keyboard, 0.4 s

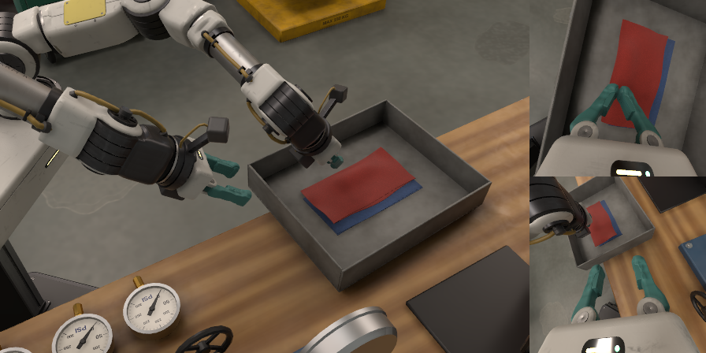R -43 564 509, 71 65 25, 34 0 -94, 40. L 122 690 680, 46 84 30, 56 0 -83, 0. Camera 757, 0 73 68, 100 0 0

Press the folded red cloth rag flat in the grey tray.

L> a35 f35 s26 k3 j4
